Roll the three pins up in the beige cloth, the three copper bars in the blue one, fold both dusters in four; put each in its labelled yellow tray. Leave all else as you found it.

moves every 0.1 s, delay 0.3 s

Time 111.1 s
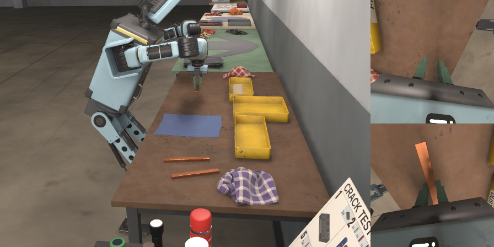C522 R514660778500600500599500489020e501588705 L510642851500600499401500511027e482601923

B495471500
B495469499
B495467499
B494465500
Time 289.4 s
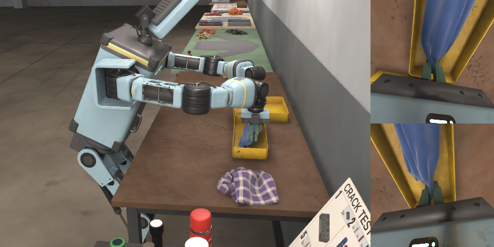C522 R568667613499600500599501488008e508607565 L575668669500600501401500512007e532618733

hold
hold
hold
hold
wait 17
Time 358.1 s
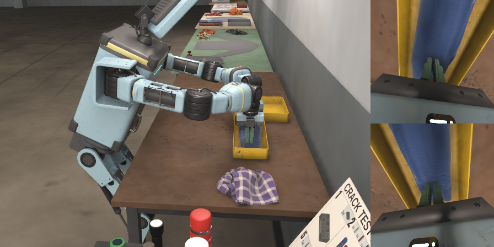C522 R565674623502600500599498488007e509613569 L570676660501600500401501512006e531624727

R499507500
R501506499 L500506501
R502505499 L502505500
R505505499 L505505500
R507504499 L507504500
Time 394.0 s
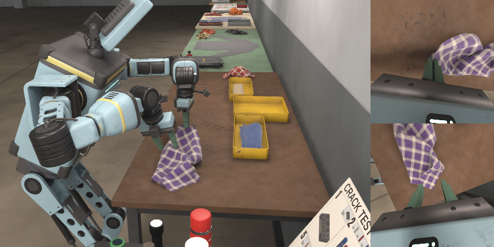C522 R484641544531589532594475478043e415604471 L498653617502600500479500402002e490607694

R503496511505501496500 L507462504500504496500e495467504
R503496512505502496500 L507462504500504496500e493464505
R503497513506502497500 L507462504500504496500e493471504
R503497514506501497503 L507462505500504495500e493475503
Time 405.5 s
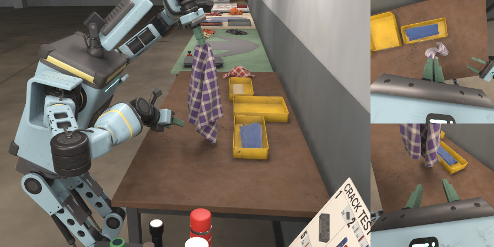C522 R490636579558550565581471449050e424613474 L516573629534594496452513413002e475559696

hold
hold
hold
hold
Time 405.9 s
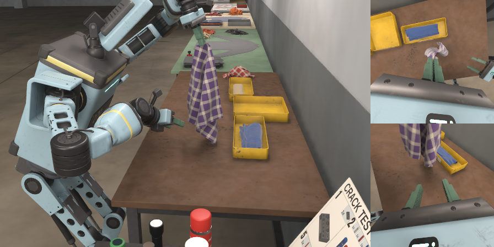C522 R490636579558550565581471449050e424613474 L516573629534594496452513413002e475559696

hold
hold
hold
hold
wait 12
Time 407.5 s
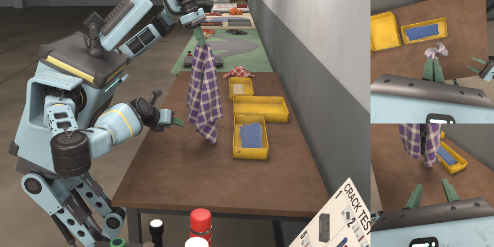C522 R490636579558550565581471449050e424613474 L516573629534594496452513413002e475559696

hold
R500499501502499500500 L500499501501504500500
R501499504503498501500 L501498502503507500500
R501499506505497503500 L502497504504511500500
R500499508506496503500 L503497504505514499500e498498502
R500498509507495503500 L503497505506515499500
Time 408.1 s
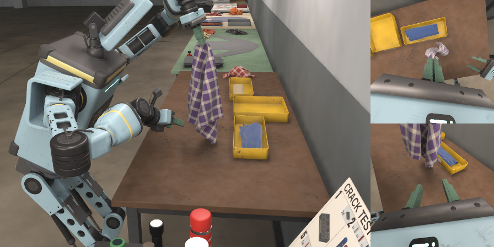C522 R490636579557549566582472450050e424613474 L516573629534594495449514415002e475559696

R501498509507495503500 L502496504506515499500
R501498509507495503500 L503497504506515500500
R501498509507495504500 L503497504506515500500
R501498509508495504500e505498502 L503497504506516499500
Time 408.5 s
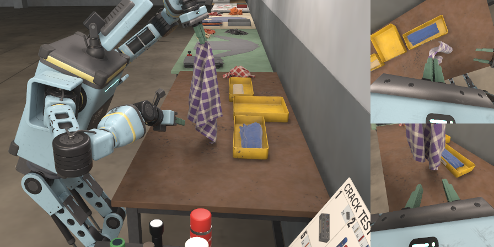C522 R490635583550545574586481453050e425614475 L517571631534594496433521429002e475559697

R501497508508495503500 L503497505506516499500
R500497508507495503500 L503497505505515499500
R500498509507495503500 L503497505505515499500
R501498509506496503500 L503497505506515499500
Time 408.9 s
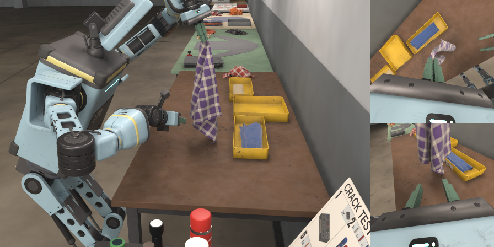C522 R491634587542539582590491458050e428614476 L518570633534594496419527449002e475559696

R501497509505496502500 L503498504506515499500
R501497508504498501500 L502498504506515499500
R501498508 L502498505506515499500e498499503
R501498508 L502498505506515500500e497498503
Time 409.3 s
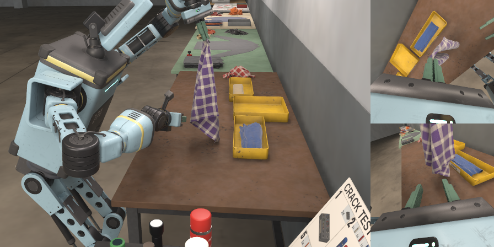C522 R491633590535533588593498464050e430616477 L519569635534594496410531471002e475560697

R501498509 L503498505505516500500e496496503
R501498509e509495504 L503499504505516499500e495495505
R501498509e509494504 L503499505506515499500e496496504
R501497508 L502498505506515499500
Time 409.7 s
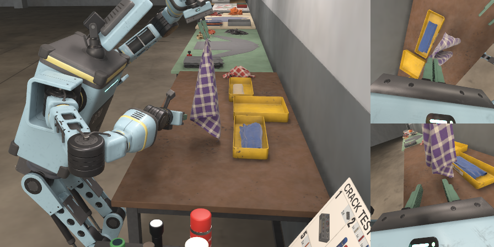C522 R491632594534531589594500465050e433617479 L520568637533594497406533495002e475559698

R501498508 L503499505505515499500
R501498509 L503500505505516499500
R501498509 L503500505506516499500
R501498509 L503499505506515499500
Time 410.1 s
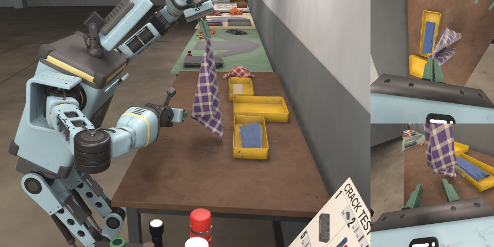C522 R492631598534531589594500465050e437615481 L522567639534594496408534520002e473558699

R501498508 L503499505506515499500
R500498508 L502499504506515499500
R501498509 L502500504506515499500
R501498509 L503500504506515500500
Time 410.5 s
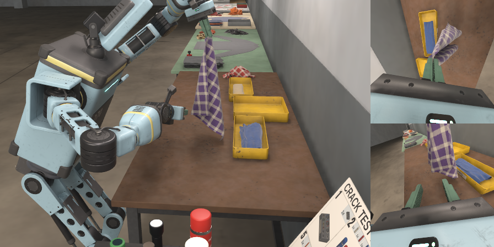C522 R492630602534531589594500465050e440615483 L523567642534594496416532543002e474559700

R501498509 L503500505506516500500e498499502
R501498508e508497506 L503499504505516499500
R500497508e508497507 L502499504505515499500
R500497509e507500506 L502500504505515499500
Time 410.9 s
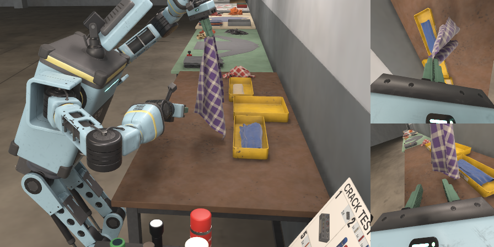C522 R492629605534531589594500465050e444616485 L524567643533594497428528564002e474560700

R501498509e508503507 L503501505506515499500
R501498509500499500500e508503508 L503500505506516499500
R501498508 L503499504506516499500
R500498508500500500500 L503499504505515499500
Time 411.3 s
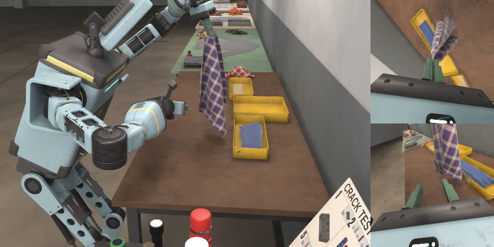C522 R493628609534531589594500465050e447616488 L525567645534594496446523581002e474560702

R501499508 L503501504505514499500
R501498507 L502500503504512499500
R501499505 L501500502504509500500
R500499502 L500500501502505500500
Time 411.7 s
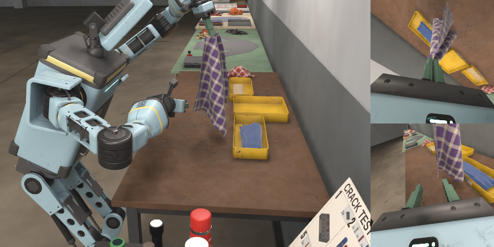C522 R493628613533531589594500465050e450617491 L527567647534594496466516593002e474561702

L500500500
hold
hold
hold
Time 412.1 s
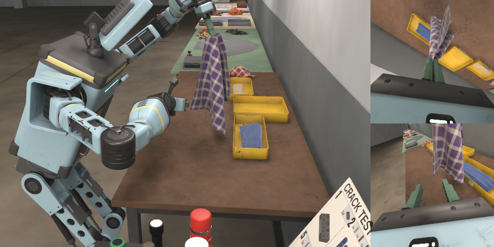C522 R493627615533531589594500465050e452618493 L527567648534594496477512597002e474561703

hold
hold
hold
hold
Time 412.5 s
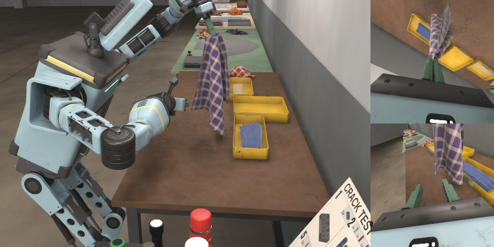C522 R493627615533531589594500465050e452618493 L527567648534594496477512596002e474561703

hold
hold
hold
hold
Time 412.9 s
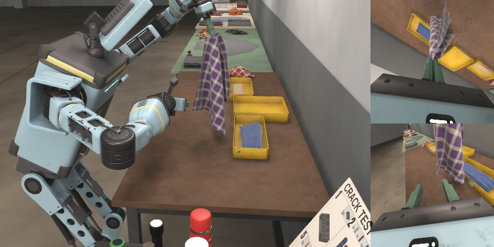C522 R493627615533531589594500465050e452618493 L527567648534594496477512596002e474561703

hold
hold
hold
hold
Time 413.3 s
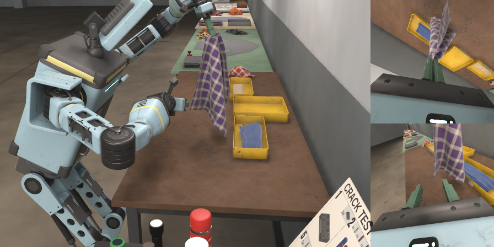C522 R493627615533531589594500465050e452618493 L527567648534594496477512596002e474561703

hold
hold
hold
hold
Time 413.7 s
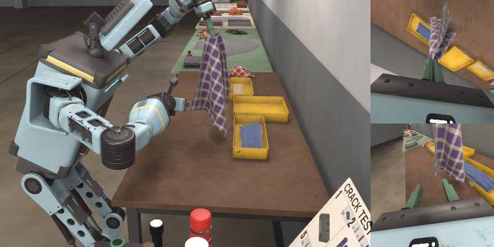C522 R493627615533531589594500465050e452618493 L527567648534594496477512596002e474561703

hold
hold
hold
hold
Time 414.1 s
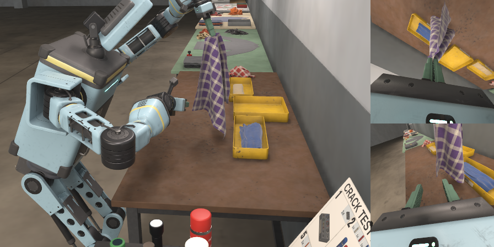C522 R493627615533531589594500465050e452618493 L527567648534594496477512596002e474561703

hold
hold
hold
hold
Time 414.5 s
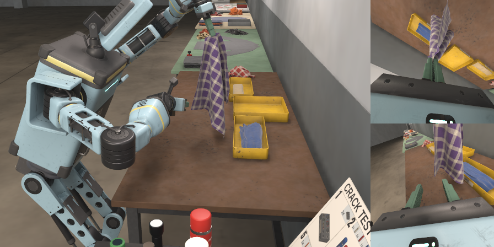C522 R493627615533531589594500465050e452618493 L527567648534594496477512596002e474561703

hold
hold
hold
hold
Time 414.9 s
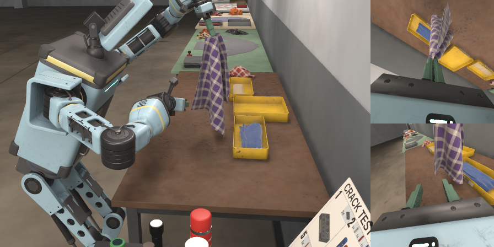C522 R493627615533531589594500465050e452618493 L527567648534594496477512596002e474561703

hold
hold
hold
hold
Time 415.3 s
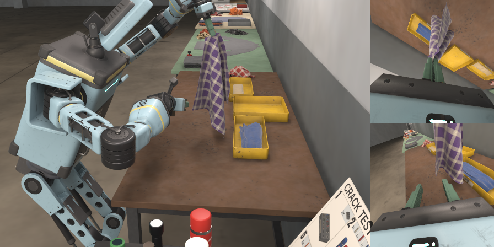C522 R493627615533531589594500465050e452618493 L527567648534594496477512596002e474561703

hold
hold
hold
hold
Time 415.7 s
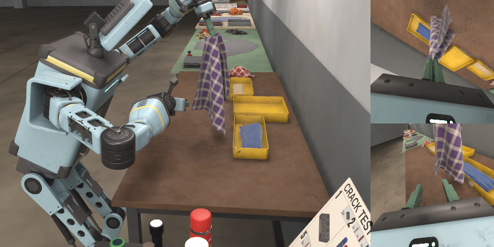C522 R493627615533531589594500465050e452618493 L527567648534594496477512596002e474561703

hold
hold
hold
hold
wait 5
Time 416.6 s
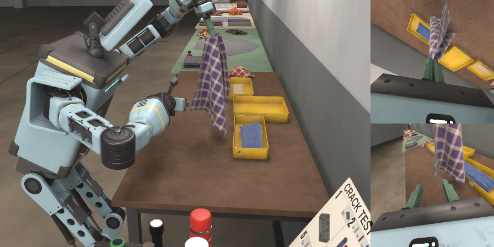C522 R493627615533531589594500465050e452618493 L527567648534594496477512596002e474561703

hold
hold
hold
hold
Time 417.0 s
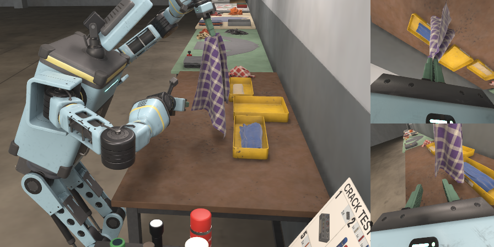C522 R493627615533531589594500465050e452618493 L527567648534594496477512596002e474561703

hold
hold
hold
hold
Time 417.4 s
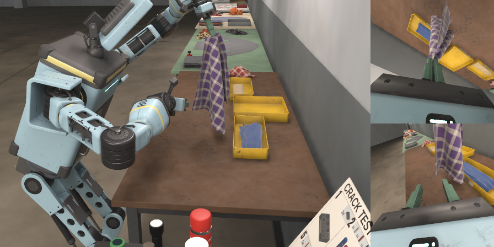C522 R493627615533531589594500465050e452618493 L527567648534594496477512596002e474561703

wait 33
R501503505500503500497
R504505511501507499500
R507507517502512499497e510535522
R510508521503515498493e511543531
R512508522504517498500e510546537
R513507521503516498500
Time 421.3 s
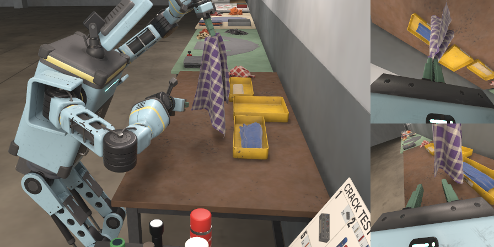C522 R494628617538530588592500461047e453623495 L527567648534594496477512596002e474561703

R513507521502510499500
R514507521501504499496
R515507520
R515507520e509502519
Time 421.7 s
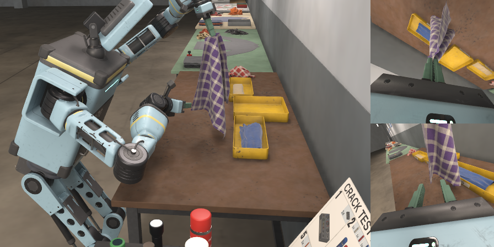C522 R499631626557525578581500441040e457640510 L527567648534594496477512596002e474561703

R512506516
R508504511
R504502506
hold
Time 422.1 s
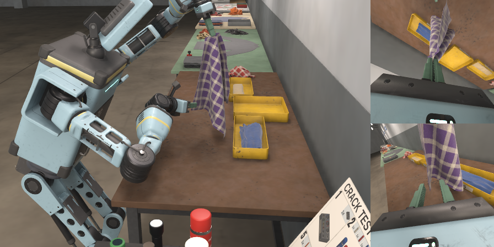C522 R505634635560524576579500438036e461644520 L527567648534594496477512596002e474561703

hold
hold
hold
hold
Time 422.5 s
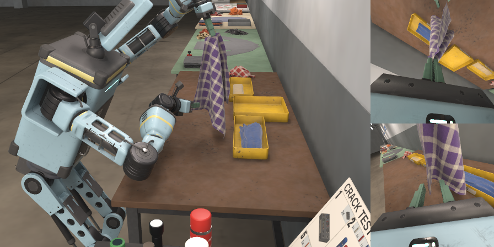C522 R507635638560524576579500438036e462645524 L527567648534594496477512596002e474561703

R500502501
R499504503
R499507505
R499509507500500501495
R501510508
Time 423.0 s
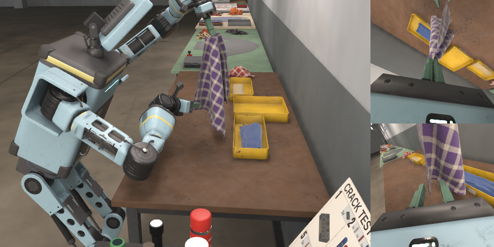C522 R508636638560524576579500438036e462645524 L527567648534594496477512596002e474561703

R503509508500500500496
R503507507
R502504505
R502502503
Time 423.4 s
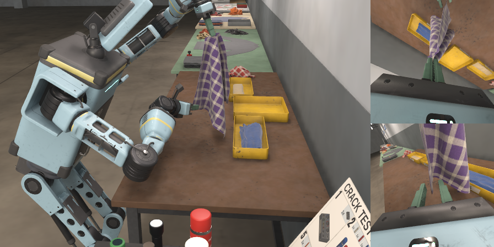C522 R507639641560525576579500438031e461648526 L527567648534594496477512596002e474561703

hold
hold
hold
R499500499500500500470
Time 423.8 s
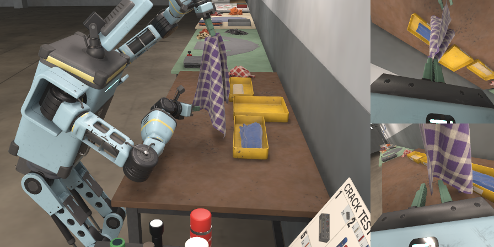C522 R509641643560524576579500438030e461649529 L527567648534594496477512596002e474561703

hold
R500500500
hold
hold
hold
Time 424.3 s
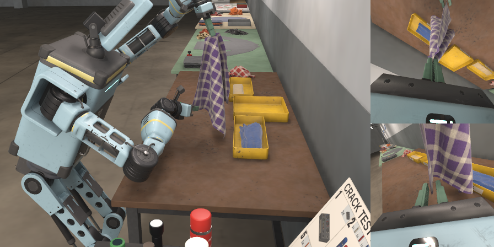C522 R508641643560524576579500438012e461649528 L527567648534594496477512596002e474561703

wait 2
R501497492497500501500 L501500500499498501500
R501494483494499501500 L501500499497496502500
R502491473491498501500 L502501498494494503500
R502489465488498502500 L503502498493492504500
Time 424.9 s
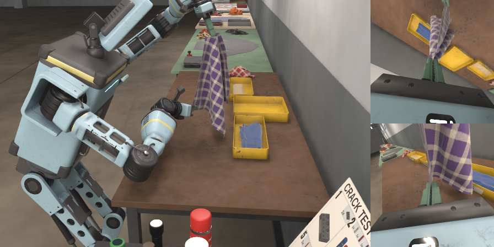C522 R508641643560525576579500438002e461649528 L527567648534594496476512596002e474561703

R503486462486498503500e504453467 L503502498492491504500
R503486462486497503500e501452469 L503502498492490504500
R503486463486497503500e498455472 L503502498492490504500
R503485463486498503500e495458476 L503503498492490504500
